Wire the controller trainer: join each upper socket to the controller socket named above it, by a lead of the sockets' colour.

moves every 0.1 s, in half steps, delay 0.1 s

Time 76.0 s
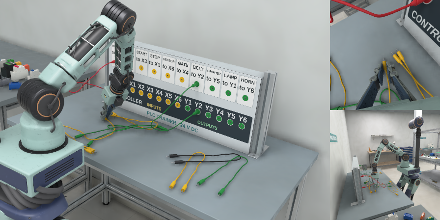C524 R445692658469587539577500563012e467564574

hold
hold
R500498500
R500478498
R501458490500502500500
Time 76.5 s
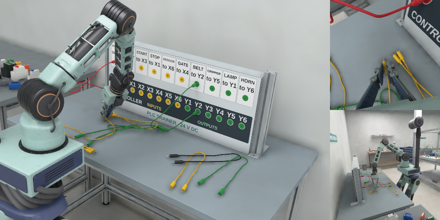C524 R445692658469587539578500563011e467564574

R504446466500514500500
R504446446500524500500
R505456436500532500500
R507468434500536502500
R513476435500536502500
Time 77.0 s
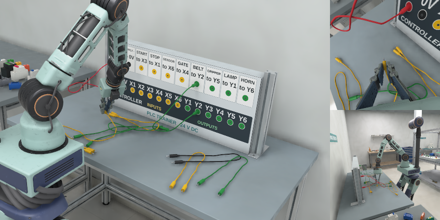C524 R446678646477587545589499546011e462550561

R521478440500536500500
R532478449498538500500
R545478461498538500500
R557480480500538502500
R561482493500538500500
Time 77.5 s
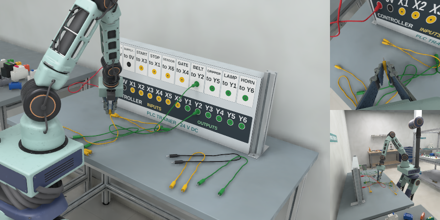C524 R454672633494586550599500513011e456541547

R564484505500538500500
R561486511498538500500
R563488515498538500500
R562486519500538498500
R562488519500538498500
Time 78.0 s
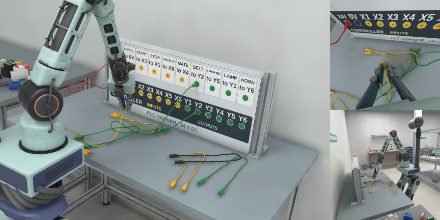C524 R472668635511587549597500477011e447537550

R560488521500538498500
R561488527500540498500
R563490533500538498500
R561492545500526498500
R557496551500514498500
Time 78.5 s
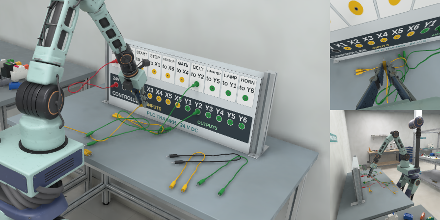C524 R488665642527586543584500446011e432539564

R543498543500506498500
R525500529
R510498515
R505500507500500500500
hold
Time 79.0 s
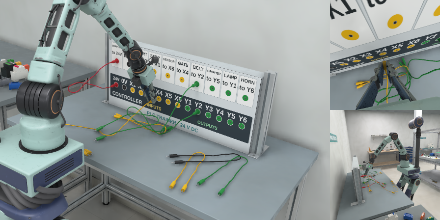C524 R496664651529586541582500443011e430545574

hold
hold
hold
hold
R504500502
R507500507
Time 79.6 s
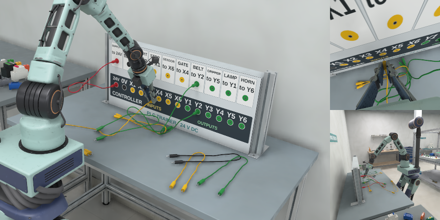C524 R496665651529586541582500443011e431545575

R507500509
R507500509
R507500509
R507500509
R507500509
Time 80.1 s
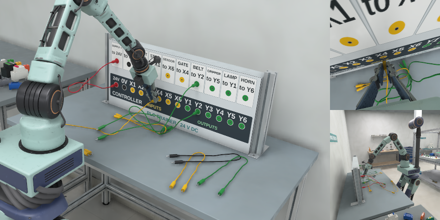C524 R498665653529586541582500443011e431547576

R507500509
R507500509
hold
hold
R500502502500500500500
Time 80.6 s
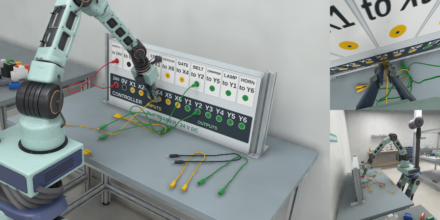C524 R499665654529587541582500443011e431548577

hold
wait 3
R502502502
R505502509
R511502513
R514502520
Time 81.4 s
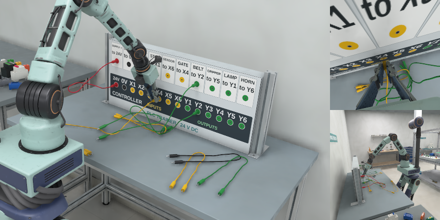C524 R499664654529587541582500443011e431548578

R516502522
R515502524
R517502526502500498500
R517502526
R517500526
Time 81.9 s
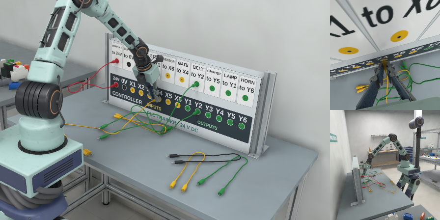C524 R500664655527588539582500443011e431550580

R512500519502500498500
R507498511
hold
R507498511
R507498511
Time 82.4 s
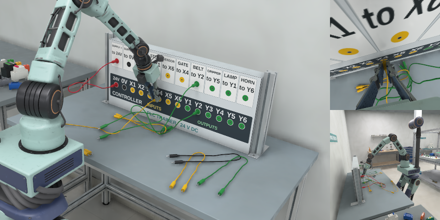C524 R500664655527588538582500443011e431549580

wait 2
R509498513
R512498517
R514498522
R517498524
R519498528
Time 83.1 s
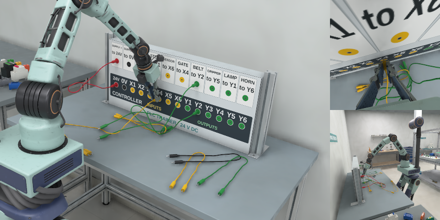C524 R500664655526589538582500443011e431550580

R521498531
R522498535
R524496537
R526496537
R526496535
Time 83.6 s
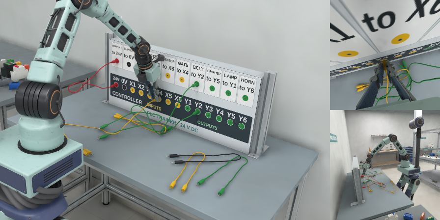C524 R500664656525590536582500442011e431551581

R517494524507500495500
R509494511
R507494509
R507494509
hold
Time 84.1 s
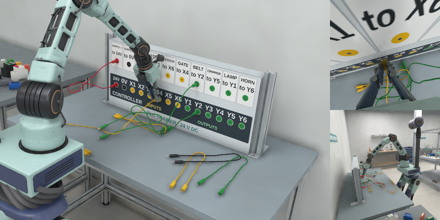C524 R500664656526589537582500442011e431550580

hold
R509494511
R512494515
R514494520
R517494524
R521494529
R524494533
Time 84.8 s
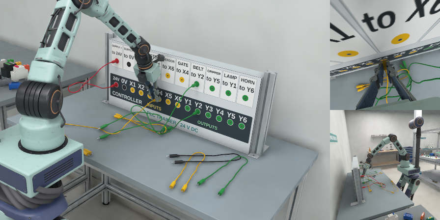C524 R500664656525590536582500442011e431550581

R526492535
R528492539507500495500
R529490542
R531490542
R524488533509500493500
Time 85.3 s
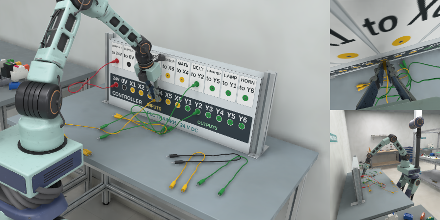C524 R500664656524591534582500442011e431552582

R512488515
R507488507509500493500
R507488507
hold
hold
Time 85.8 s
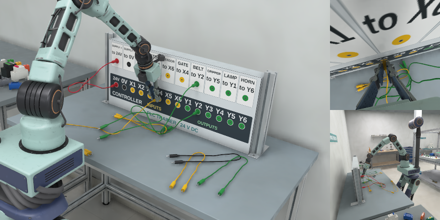C524 R500664656525590535582500443011e431550581

R500500500500500500500
hold
hold
hold
R500500500500500500510
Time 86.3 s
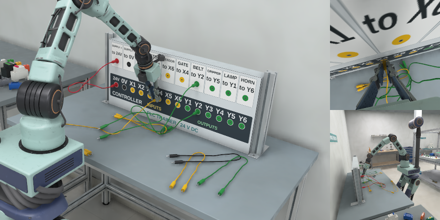C524 R500664656525590535582500443011e431550581

R500500500500500500509
hold
hold
R496500496502500498500
R493498487504500496500
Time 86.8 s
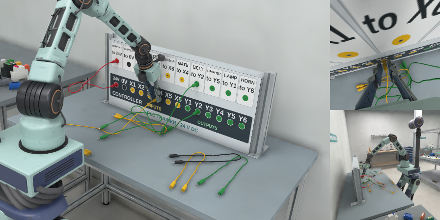C524 R500664656525590535582500443020e431550581

R488498481
R485504476
R482512478
R488508483
R493504489
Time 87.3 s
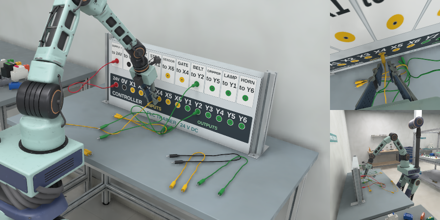C524 R496666650527589537582500443020e430547577

hold
hold
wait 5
R500500502
hold
hold
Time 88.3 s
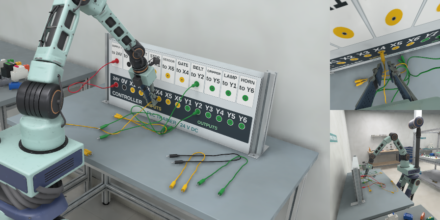C524 R496666650526589537582500443020e430546576

hold
R500500500500500500480
hold
hold
hold
hold
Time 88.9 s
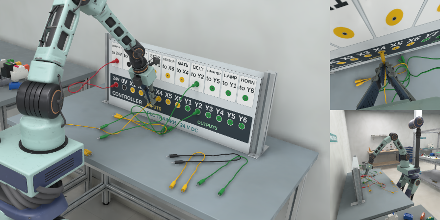C524 R496666650526589537582500443006e430546576

hold
hold
hold
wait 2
R502500500
R506500505
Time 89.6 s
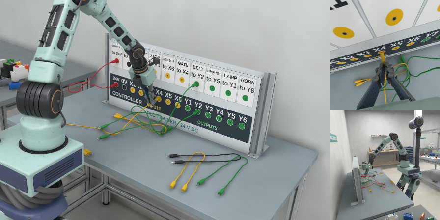C524 R496666650526589537582500443005e430546576

R509500511
R512500515
R516500520
R519500526502500496500
R521498531505500494500
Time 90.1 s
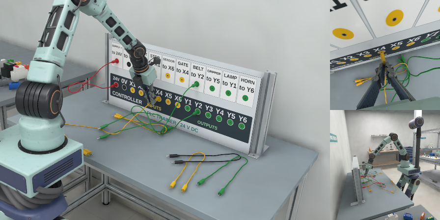C524 R496666650525590536582500443005e430547577

R524496533509500495500
R524494533509500495500
R523492531509500493500
R521492529
R512492517507502495500
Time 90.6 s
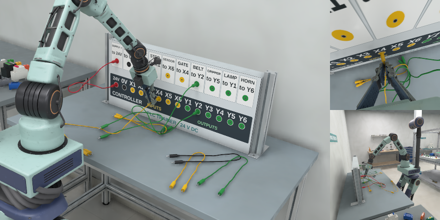C524 R496666651526589537582500443005e431548578

R507492509504500496500
R507492507504500496500
hold
hold
R500500500500500500500
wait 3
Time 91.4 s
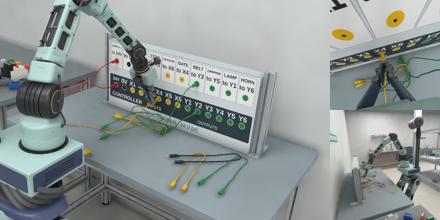C524 R496666651526589537582500443005e431547577

R500500500500500500522
hold
hold
hold
R500496498
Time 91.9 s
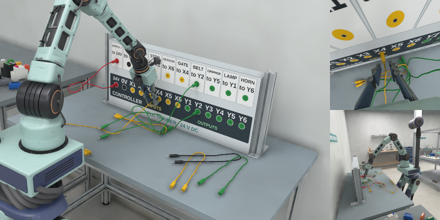C524 R496666651526589537582500443028e431547577

R496476496504500498500
R489454487504504496500
R473444469502512498500
R457450453500522500500
R452472446500530500500
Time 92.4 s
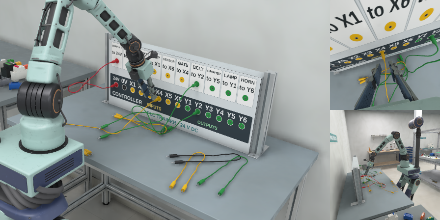C524 R493657646530588538578500438028e425542571

R452494448498536500500
R453508452498538498500
R451512452498538498500
R451516450498540498500
R453516452500540500500e396532510
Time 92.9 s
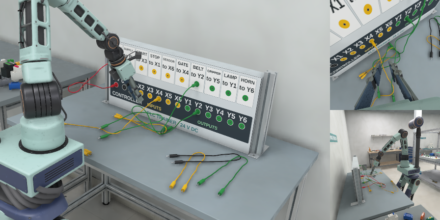C524 R479656632541588526554500416028e402540567

R453516452500538500500e400538509
R453516452498538498500e405542505
R453518454498538498500e409546502
R453518454498538498500e411550500
R453518452498538498500e420552497
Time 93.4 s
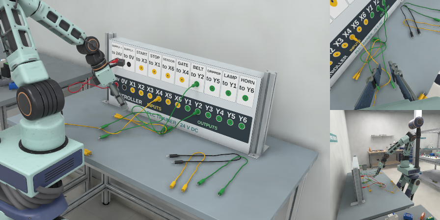C524 R466660620548587511521500402028e377549568

R455518455500538500500e428552496
R455518455500538500500e432554494
R455518453498538500500e440552493
R455518453498536500500
R457518455498536500500
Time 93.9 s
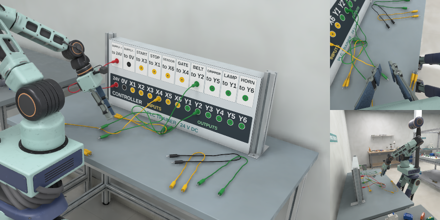C524 R454665607550586493486500401028e357563566

R455518455498538498500
R457520455498538500500
R457520455498538500500
R457522453498538500500
R453526450498536500500
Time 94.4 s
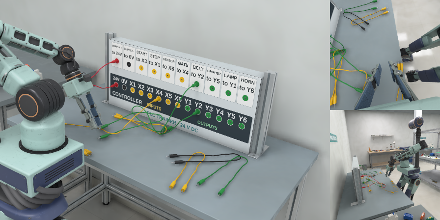C524 R442670595546586476453500412028e347574563

R456534449500534500500
R469548454500524500500
R482556464498512502500
R495548477e494524513
R501532492e497516512
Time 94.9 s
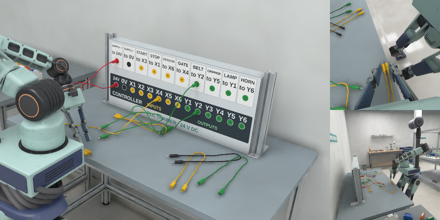C524 R434682583540585466435500424028e342582561

R502518498502500500500
hold
hold
R502500500500500500512
R503502506502500502500
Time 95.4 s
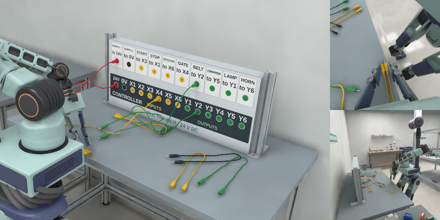C524 R434685582540585466435500424028e341584563

R505504513504500504500
R505510511
R502516504
R500518500
R500518500
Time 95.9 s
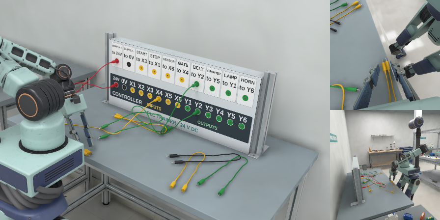C524 R435688584538587467435500424040e343584566

R500516502
R500514500
R500510500
R500506500
hold
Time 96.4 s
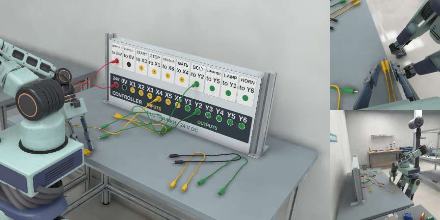C524 R435691584538587468435500424040e343586568

hold
R500500500500500500483
hold
hold
hold
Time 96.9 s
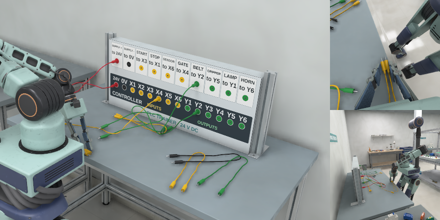C524 R435691584538587468435500424025e343586568

R502500500500498500500
R506500501500492500500
R514500502500486500500
R526498503500478500500
R538498502500470500500
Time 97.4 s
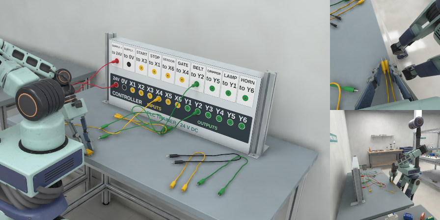C524 R437691584540587471441500419025e344585568

R546498503500466500500
R550498504500464500500
R554498504502464500500
R556500504502464500500
R560500505500464500500
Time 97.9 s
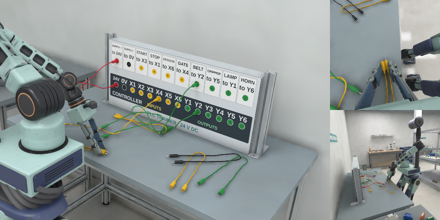C524 R450691585547587485470500405025e352576572

R564500505500464498500
R562500505500468498500
R558500503500472500500
R556500504500474500500
R558498507500476500500
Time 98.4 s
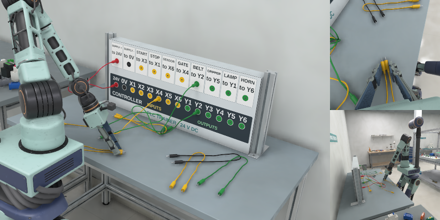C524 R466691586550587499499500400025e386555581

R551500508500480500500
R538500506502486500500
R526500503502492500500
hold
R502500502
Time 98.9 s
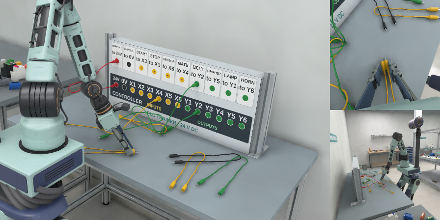C524 R477692588549587507513500401025e413548580

hold
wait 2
R500500498
R500500496
hold
hold
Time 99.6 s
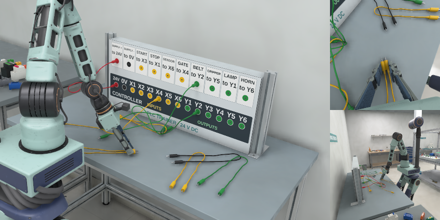C524 R477692588549587506513500401025e414548580

hold
R500500500500500500511
hold
hold
hold
R500496500
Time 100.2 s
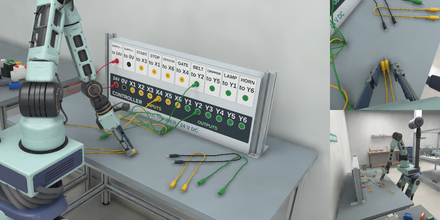C524 R477692588549587506513500401036e414548580

R500488500
R500480500
R500478502
R500482502
hold
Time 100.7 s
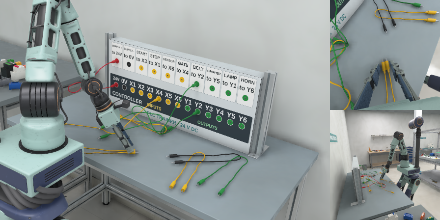C524 R477688588549587507513500401036e411545577

R500498500
hold
hold
hold
R512498501500504500492
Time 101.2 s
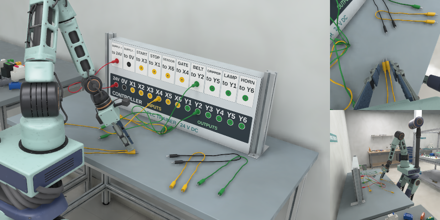C524 R477687588549587506513500401036e409545576

R526500503500508500500
R540502507500510500500
R547504507500512500500
R543510509500510500500
R535516508500506500500
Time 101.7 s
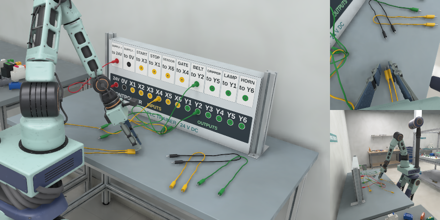C524 R486687589550587502504500400028e411548580

R522518504
R508516501
R498512500500500498500
R492506499
R484504500
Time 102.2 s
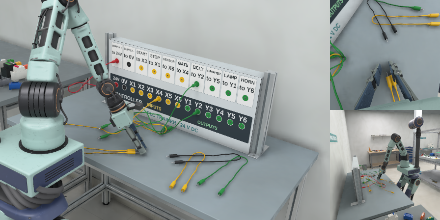C524 R489691590550586501503500400028e417551584

R480502500
R476500499
R472500499
R472500499
R472500499
